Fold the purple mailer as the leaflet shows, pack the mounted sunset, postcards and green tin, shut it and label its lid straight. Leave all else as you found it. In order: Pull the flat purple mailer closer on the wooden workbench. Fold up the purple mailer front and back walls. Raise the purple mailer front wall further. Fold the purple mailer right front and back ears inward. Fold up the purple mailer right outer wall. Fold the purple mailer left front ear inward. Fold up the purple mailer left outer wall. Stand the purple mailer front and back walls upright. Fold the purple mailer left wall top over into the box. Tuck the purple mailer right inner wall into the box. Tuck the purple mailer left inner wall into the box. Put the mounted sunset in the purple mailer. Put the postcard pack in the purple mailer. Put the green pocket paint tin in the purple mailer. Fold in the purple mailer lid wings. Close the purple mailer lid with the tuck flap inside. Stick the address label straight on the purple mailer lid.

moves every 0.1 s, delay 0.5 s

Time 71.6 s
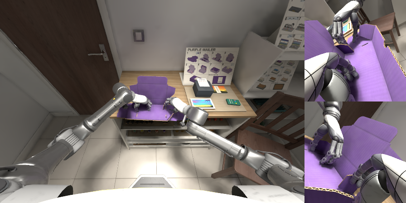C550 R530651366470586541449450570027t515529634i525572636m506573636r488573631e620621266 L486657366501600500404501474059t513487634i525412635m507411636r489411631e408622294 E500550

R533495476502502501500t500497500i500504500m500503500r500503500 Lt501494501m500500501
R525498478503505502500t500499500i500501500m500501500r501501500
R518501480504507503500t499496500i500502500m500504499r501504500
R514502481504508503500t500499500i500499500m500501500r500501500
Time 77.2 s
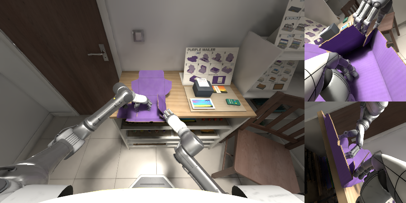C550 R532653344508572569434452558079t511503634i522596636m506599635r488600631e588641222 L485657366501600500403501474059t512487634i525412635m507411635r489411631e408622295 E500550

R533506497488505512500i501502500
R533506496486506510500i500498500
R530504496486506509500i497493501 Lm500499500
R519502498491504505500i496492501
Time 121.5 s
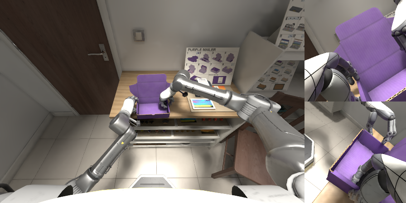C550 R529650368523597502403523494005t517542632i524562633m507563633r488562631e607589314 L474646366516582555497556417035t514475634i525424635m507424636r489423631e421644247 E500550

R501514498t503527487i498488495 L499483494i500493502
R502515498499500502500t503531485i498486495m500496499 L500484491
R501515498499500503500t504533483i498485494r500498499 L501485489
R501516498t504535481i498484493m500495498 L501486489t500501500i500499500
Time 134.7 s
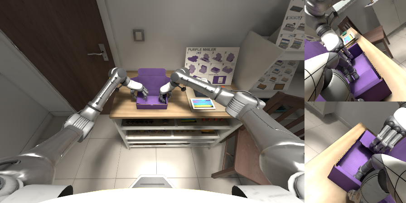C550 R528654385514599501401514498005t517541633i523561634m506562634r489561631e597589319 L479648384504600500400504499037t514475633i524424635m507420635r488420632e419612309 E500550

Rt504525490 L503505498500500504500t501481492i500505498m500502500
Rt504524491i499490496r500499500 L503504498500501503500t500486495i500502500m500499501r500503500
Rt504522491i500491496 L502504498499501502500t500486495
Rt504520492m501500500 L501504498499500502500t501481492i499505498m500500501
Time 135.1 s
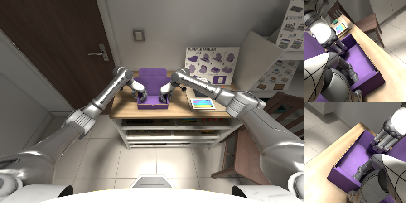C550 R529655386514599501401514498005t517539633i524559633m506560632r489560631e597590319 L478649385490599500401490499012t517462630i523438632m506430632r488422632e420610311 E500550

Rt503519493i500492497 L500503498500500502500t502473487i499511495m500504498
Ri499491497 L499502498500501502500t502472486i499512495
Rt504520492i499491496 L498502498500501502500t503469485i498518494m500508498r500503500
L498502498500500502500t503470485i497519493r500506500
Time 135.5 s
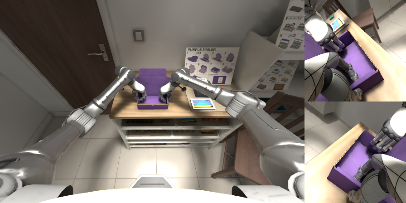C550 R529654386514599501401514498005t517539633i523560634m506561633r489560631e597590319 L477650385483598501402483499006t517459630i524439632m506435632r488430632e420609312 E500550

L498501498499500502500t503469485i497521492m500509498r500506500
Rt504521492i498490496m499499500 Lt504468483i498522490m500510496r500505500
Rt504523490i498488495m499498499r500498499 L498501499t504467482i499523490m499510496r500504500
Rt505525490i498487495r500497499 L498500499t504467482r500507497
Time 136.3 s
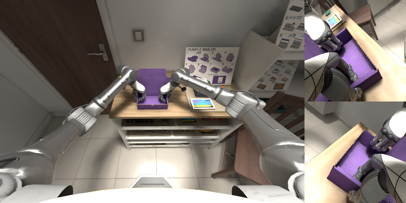C550 R528654385514599501401514498005t517540633i524560633m507562633r489560631e596589319 L476650384477597500403477499004t518457631i522438633m507437633r488436632e421608313 E500550

Rt503517493i500491496m500498499r500498499 L499501499t501478490i499513495m500505498r500502499
R499501498t501506498i500497499m500499500r500499500 L499503499501500499500t501480492i498511496m500504499
R499499498t500499500i500501500m500501500r500501500 L499505499500500498500t501482493
R499497498 L499506499500500498500t501482493m500503499r500501500
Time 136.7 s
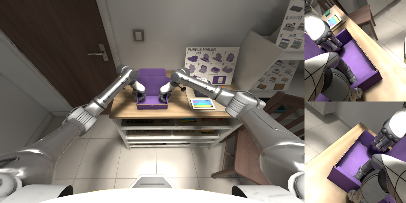C550 R528654385514599501401514498005t517541633i523561634m507562633r489560631e596589319 L476650384477597499403477500004t517458632i519439633m505437634r488438631e421608313 E500550

R499492499500500500500 L499508499500500498500t501481493i499512496
R498474499500501499500 L499510499500500497500t501479492m500503499
R496457498501503498500t500499500i500502500m500502500r500502500 L499511499t502477490i499511496r500501500
R493459496501509497500t499495499i500506500m500506500r500506500 L499510499499501498500t502476490i499510496m500501500r500504498
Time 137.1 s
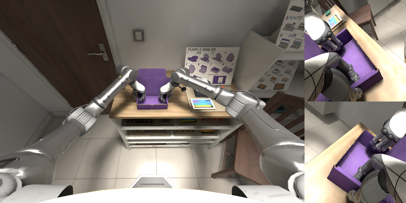C550 R528654385514599501401514498005t517540633i523561634m507562633r489561631e596589319 L476650384477597500403477499004t517459632i524438634m506437634r489438631e420608313 E500550

R490471493502514495500t499497500i500504501m500503501r500505500 L500511498500501497500t502476490
R490481492502516494500t499494501i501506501m500505501r500508500 L499512499500500497500t502476490m500504499
R489487492502517494500m500504501 L499512499499500498500t502475489i498510496m500504498
R488490492503517494500 Lt502476489
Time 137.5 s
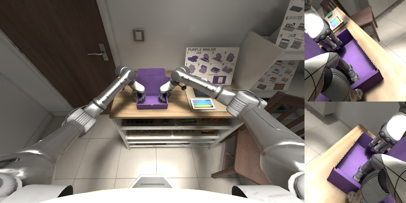C550 R527649385514599500401514498009t517538633i523563634m507563634r489562631e598587319 L476651385481598500402481499005t517460633i524440633m506439633r489438631e420609312 E500550

R487492492504517496500t500498500i501502500r500502500 L500510498500500499500t502476490i498509497m500503499r500501500
R485494491505518498500 Lt502476490
R483495491505518500500t500499500m500501500 Lt503473488i499511496m500503499r500502500
R482496491506517502500 Lt503474489
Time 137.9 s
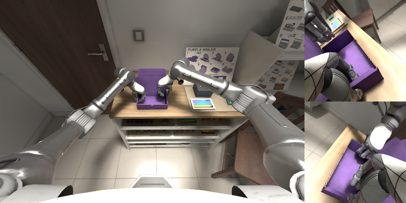C550 R524635383521598500404521517018t516533633i523568635m507567634r489568631e601582321 L476652385485599501401485500004t517460633i525441633m506439633r489440630e420610312 E500550

R481498490506516503500 Lt502475489i499510496
R480498490507516504500 Lt502476490i498509496m499502499
R479499490508516505500 Lt502477490
R478499490508515505500 Lt502477491
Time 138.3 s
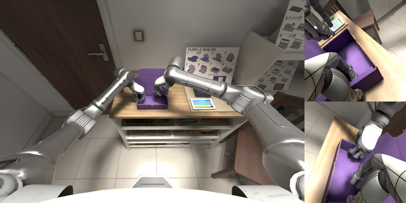C550 R519632379527596499413525543025t515530634i525571635m507571635r489572631e599583321 L476653385486599501401486500004t517460633i524441633m507440633r488440630e420611311 E500550

R479499491508515505500 L500507499t502475489m500503499r500503499
R480500491508516506500e483518495 Lt503473488i499511496
R481501491507515507500 Lt503472488m500504499
R481502492507514508500 Lt503472488
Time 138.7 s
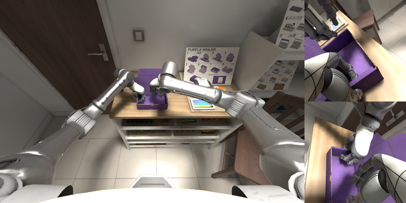C550 R510630375523597502427516566026t515530634i525571635m507572635r489572631e595590319 L476653385486599501401486499004t517460633i524441633m507440633r488440631e420611311 E500550

R482503493508514509500 Lt503473488
R484504495508513510500 Lt503474489m500503499
R486506496508512511500 Lt502476490i498510496
R486507496508512511500 Lt502477490i498509496m500502499
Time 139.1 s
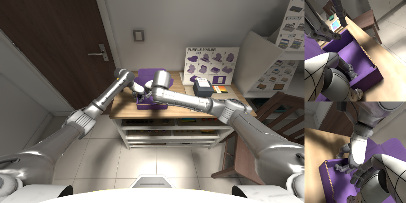C550 R501630372516598509444501583026t515530634i525571635m507572635r489572631e589599317 L476653385486599501401486500004t517460632i524441633m506440633r488440631e420611311 E500550

R486507496508511512500 Lt502477491i499509497
R487507497508511512500 Lt502477491
R488508497509511512500 Lt502475490i499510496m500503499
R487509497509510513500e488519481 Lt502476490
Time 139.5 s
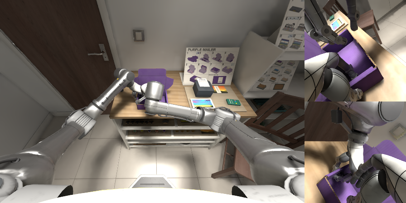C550 R492631369505598518464485592026t515530634i525571635m507572635r489572631e581608312 L476653385486599501401486500004t517460633i524441633m506440633r488440631e420611311 E500550

R487511497508510513500e488517481 Lt502476490i498509496
R489517497507510511500e488517480 Lt502477490m500502499
R491522497506508509500 Lt502476490
R495516499504504506500 Lt502475489i499510496m500503499
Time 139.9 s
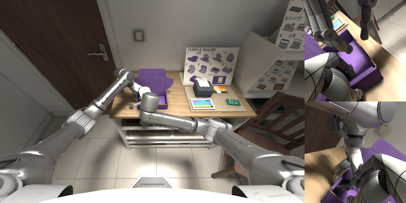C550 R486633368491595530485469594026t515530634i525571635m507572635r489572631e575619304 L476653385486599501401486500004t517460633i524441633m506439633r488440631e420611311 E500550

R499506500 Lt503473488i499511496m500504499
Lt503472487i499512495
Lt503472487
Lt503473488
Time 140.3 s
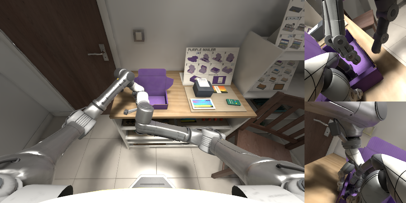C550 R480638368480588543507457590026t515530634i525572635m507572635r489572631e569627296 L476653385486599501401486500004t517460633i524440633m506440633r488440631e420611311 E500550

Lt502474489i498511496
R502500500 Lt502475489i498510496m499503499
R503500500 Lt502476490i498509497
Lt502477491
Lt502477491
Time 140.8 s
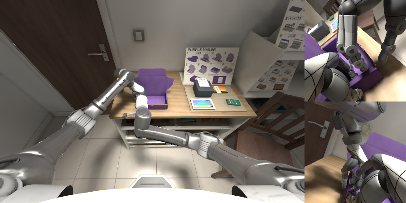C550 R478642368477585547512455588026t515530634i525572635m507572635r489572631e568629293 L476653385486599501401486500004t517460632i525441633m507440633r488440631e420611311 E500550

Lt502478491m500502499
Lt502478491i499508497r500502499
R501501500 Lt502478491
R501502502 Lt502477490i499509496m500503499
R501503504 Lt502475490i499510496
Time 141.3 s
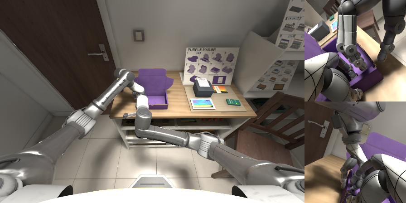C550 R479642368477585547512455588026t515530634i525572635m507572635r489572631e569629292 L476653385486599501401486500004t517460633i524440633m506439633r488440631e420611311 E500550

R501504505500499500500 Lt502475489
R501504505 Lt502474489i498511496m500504499
R501505503 Lt502474489
R501506501 Lt502474489
R500507501 Lt502475489
R500508501m500500501 Lt502476490i499510496m500503499
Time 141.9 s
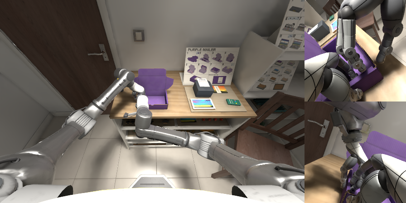C550 R479643369477585547512455588026t515530634i525572635m507572635r489572631e569629292 L476653385486599501401486500004t517460633i525440633m506439633r488440630e420611311 E500550

R501510501i500500501 Lt502476490
R501511502 Lt502477490
R500512502 Lt502477490i499509496
R500513502 Lt502478491
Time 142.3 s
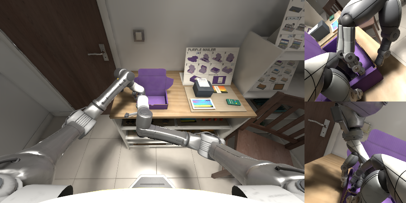C550 R479645370476585547511454588026t515530634i525572635m507572635r489572631e569629293 L476653385486599501401486500004t517460633i524440633m506439633r488440630e420611312 E500550

L501506499499500500500t502478491
Ri499498501 Lt502477490i498510496
Ri499497501 Lt502476490
Lt502476490m500504498
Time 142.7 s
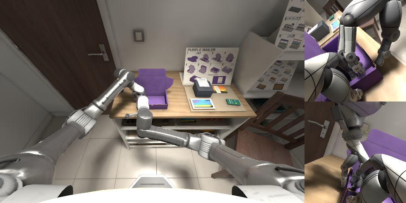C549 R479645370476584549512453587027t515530634i525573635m507572636r489572631e569630292 L476654386486599501401486500004t517460632i524440633m506439633r488439631e420611312 E500550

Ri499497500 Lt502476490
Ri499497500 Lt502476490i499511496
Lt501480493i499508498m500503499
R499513504i499496500 Lt501484494i499506498m500502499r500502500
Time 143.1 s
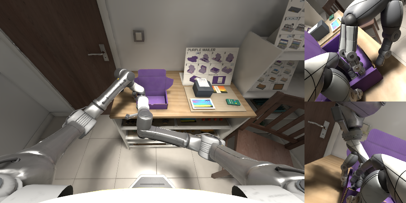C549 R479646370475584549512452587027t515530634i525574636m507572636r489572631e569630292 L476654386486599501401486500004t517460632i524440633m506439633r488439631e420610313 E500550

Lt500491498i500503499m500501500r500501500
R500513503 Lt500499500i500500499m500501500r500500499
R500513503 Lt500499500m500500499r500500499
R500514503 L500503499t500499499i500499500m500499500r500499500
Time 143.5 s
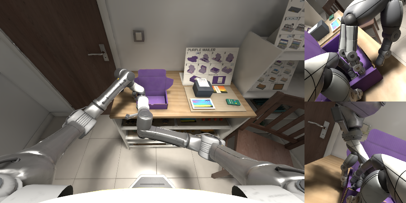C549 R479646370475583549512452587027t515530634i525573636m507572636r489572631e569630292 L476654386486599501401486500004t517460632i524440633m507439633r488439631e420610313 E500550

Re498498503
R499514503i499496499
Lt500500499i500497500m500498500r500497500
hold
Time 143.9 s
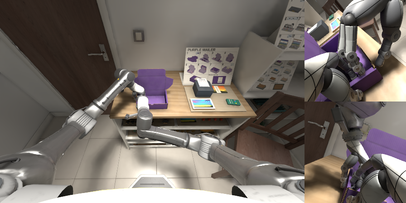C549 R479646370475583549512452587027t515530634i525573636m507572636r489572631e569630292 L476655386486599500401486500007t516462634i524440633m507439633r488440630e420611312 E500550

R500514502 Li500498500m500498500
Ri499495500 Li500501500
hold
hold
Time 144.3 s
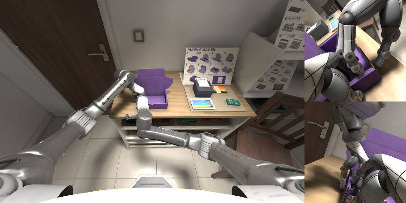C549 R478646370475583550512452587027t515530634i525573635m507572636r489572631e569630292 L476655385486599500401486500009t516463633i524439633m507438633r488439631e420611312 E500550

Ri498494500 Lt500498499
R501514503 L499501502
Ri498493500
hold
Lt499502502i501496502m500497502r501497501
Ri499493499 L500501501t500497500i500499501m500499501r501501501
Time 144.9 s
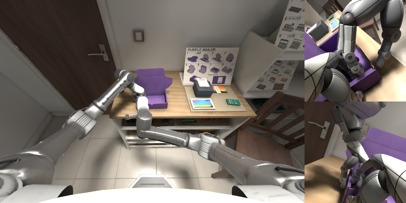C550 R478646370475583549512452587027t515530634i525574635m507572636r489572631e569630292 L476655385486599500401486500011t516464633i524438633m507436633r488436631e420611312 E500550

R500514503i499492499 Lt499506502i501493502m500494502r500494501
R501509502 L500499501i500494501r500494500
R501503501 L501497500t499505502i500496501m500497501r500496500
R500497500i498492498 L501495500t499504500i500496500m500497500r500496500
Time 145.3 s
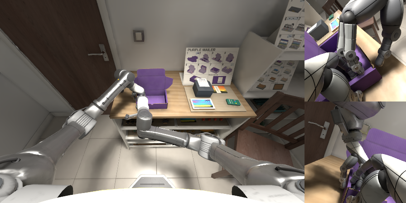C549 R478646370475583550512452587027t515530634i525573636m507572636r489572631e569630292 L476655386486599500401486500013t516464633i525436634m507435634r489435631e420611312 E500550

R499491499498499499500i499493498 L500495499t500500499i500500499m499500500r500499500
R499486497e501495508 L500494498t500503500i500497500m500496500r500496500
R500483496499499499500i501503500 L501494497t499505500i500495500m500495500r500495500
R501488497i501506501 L502495498
Ri501506501 L501498499
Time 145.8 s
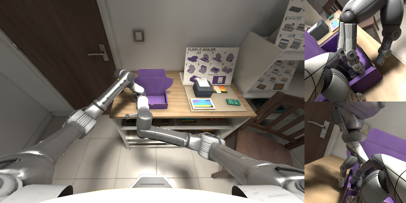C550 R479645370476584549512453587026t515530634i525572636m507572636r489572631e569630292 L476655385486599500401486500023t515469634i525430636m507430636r489430632e421611312 E500550

hold
R500500499
hold
hold
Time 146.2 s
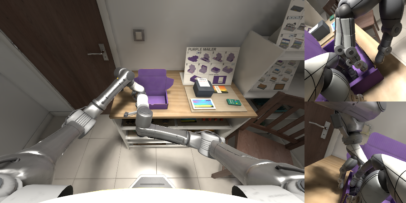C550 R479640369476585547510454588023t515530634i524566634m507572636r489572631e570628293 L476652385486599500401486500029t515472634i525427635m506427636r489426632e420610311 E500550

L501499498
R500499498 L501499497
hold
hold
R522492501496500498500
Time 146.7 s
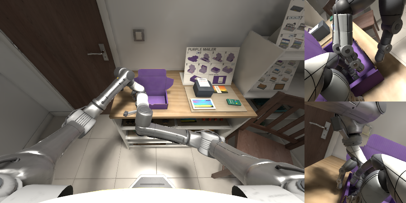C550 R479639368476585546510455589026t515530634i525571635m507572636r489572631e569628294 L477652385486599500401486500034t514475634i525424635m507424635r489423632e420610311 E500550

R543484502492501495500e529490507 L501495499
R551482502491501493500e534486509 L501476498
R552484503491501493500e533485508 L498457497
R552488505491501494500e534486505 L486453492
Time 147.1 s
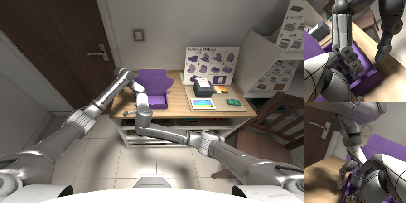C550 R478639368476585546510455589026t515530634i525571635m507572636r489572631e569628294 L477652384486599500401486500035t514475634i525424635m507424635r489423632e420610311 E500550

R552492506492501494500e535486502 L474459486500499500500
R552495507493501494500e536485500 L467471481501495497500t500499500
R552497507493501495500e536484498 L466482478502489495500r500501500
R552498508494501495500e536483496 L473491481503486494500i500501500m500501500
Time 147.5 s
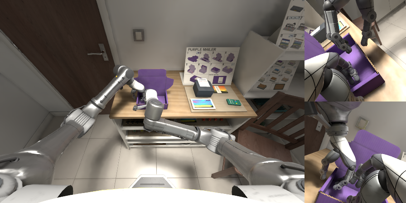C550 R496634369483591537508464593026t515530634i525571635m507572636r489572631e579625295 L476645384486599500401486500035t514475634i525424635m507424635r489423632e419609311 E500550

R553499508494501495500e534482495 L483496486504484493500t500499500
R553499507494501496500e533481494 L488499488505483492500t500496499i500502499m500502499
R553498507494501496500e533480492 L489499488505484492500t500499500i500501500m500501500r500501500
R553496504494501497500e532479489 L489499488504484493500t500497500i500502500m500501500
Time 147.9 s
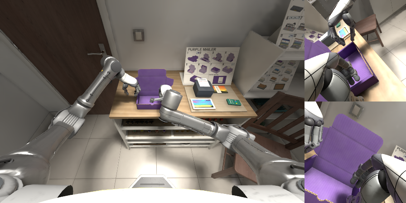C550 R519631372491596526506475597026t515530634i525571635m507572636r489572631e595619296 L465630378489599502401489494034t514474634i525424635m507424635r489423632e409607309 E500550

R553495501495501498500e533479486 L490500488505484493500t500501501i500499501
R553495499496500499500e533479483 L492500488505484492500t500498500i500501500m500501500
R553494498495500499500e532477482 L492500489505484492500t500501500i501500500r500501500
R553493498495501500500e529476482 L491500489505483493500i500501500
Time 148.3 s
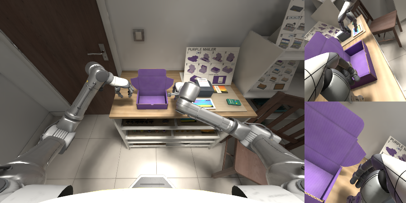C550 R543631375497599517506484598026t515530634i525571635m507572636r489572631e611611293 L458628372499600507405501470030t515472634i525426635m507426635r489424632e400616296 E500550

R552493498496501500500e527475481 L492501489505483493500t500501500
R552494497496500500500 L492500489505484493500
R549494497496500500500 L492500489505484493500t500499500i500501500m500501500r500501500e520519470
R530495498 L492501489505484493500e523520470
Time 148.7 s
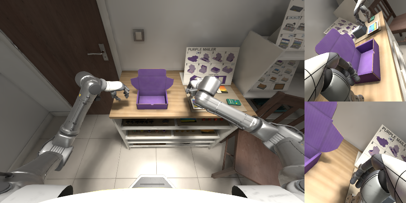C550 R566630375500600509506491599026t515530634i525571635m507572636r489572631e626602286 L454628368508598515416515448029t515471634i525426635m507426635r489425632e399625282 E500550

R510498499499500499500 L492501489505484493500i500501500e525517470
R500499500 L491501489505484493500e527516470
L492501490505485493500
L495500493503490496500
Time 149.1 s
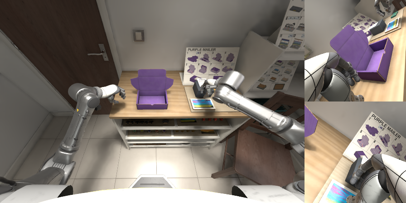C550 R589628374499600502507498600026t515530634i525571635m507572636r489572631e638591277 L451628364514596525434528430029t515472634i525427636m507427635r489426632e403633268 E500550

hold
L500500499
hold
hold
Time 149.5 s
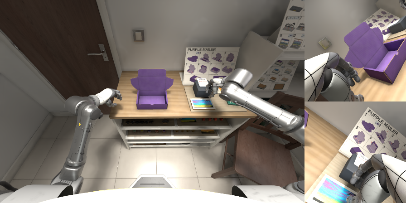C550 R594627374500600500507500600026t515530634i525571635m507572636r489572631e642586274 L447628360518592536456540419027t515471634i525428635m507428635r489427632e413641254 E500550

hold
hold
R498499499
hold
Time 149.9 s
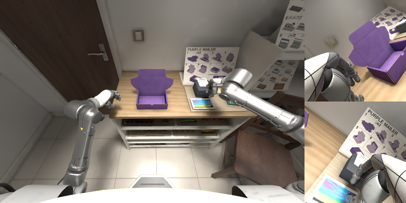C550 R594627374500600500507500600026t515530634i525571635m507572636r489572631e641587275 L447628359517591539462542418027t515471634i525428635m507428635r489427632e418643250 E500550

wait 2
Rt500498501i500503501m500500499
Rt498490502i499512503m499492494r500495497
Rt496477502i496526502m499477474r499480484
Rt495468499i494533499m500476457r500470461
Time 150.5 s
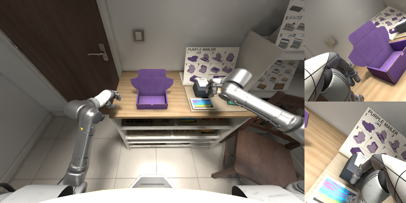C550 R594627374500600500507500600026t515530634i525571635m507572636r489572631e641587275 L447628359517591538462542418027t515471634i525428635m507428635r489427632e418643250 E500550

Rt495470497i494528496m501486456r501478451
Ri495515496m501498476r501493463
Rt499492498m500499490r500502481
Rm500500495r500501492
Rr500500495
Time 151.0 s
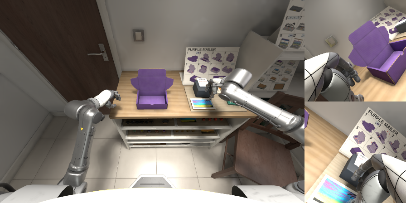C550 R594627374500600500507500600042t512514636i523591638m505554618r488558621e641587275 L447628359517591538462542418027t515471634i525428635m507428635r489427632e418643250 E500550

hold
hold
hold
hold
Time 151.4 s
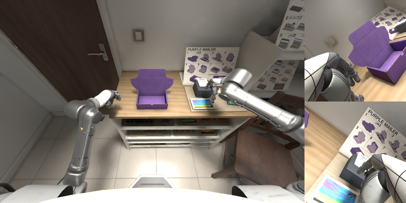C550 R594627374500600500507500600073t509490633i517612634m506546584r489544575e641587275 L447628359517591538462542418027t515471634i525428635m507428635r489427632e418643250 E500550

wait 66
R499513499
R499527500
R499533500
R500531500
R499519499
hold
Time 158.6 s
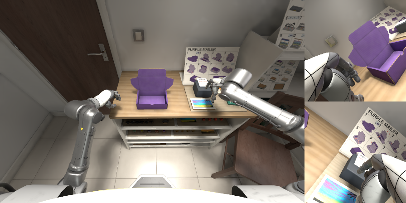C550 R594627374500600500507500600074t509490633i516612634m506547580r489544571e641587275 L447628359517591538462542418027t515471634i525428635m507428635r489427632e418643250 E500550

hold
hold
hold
hold
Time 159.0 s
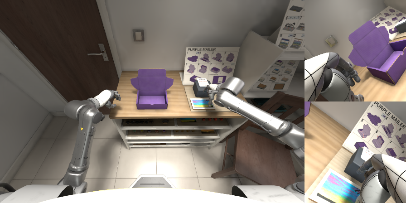C550 R594640375500600500507500600074t509490633i516612634m506547580r489544571e638594273 L447628359517591538462542418027t515471634i525428635m507428635r489427632e418643250 E500550

R500499500
hold
hold
hold
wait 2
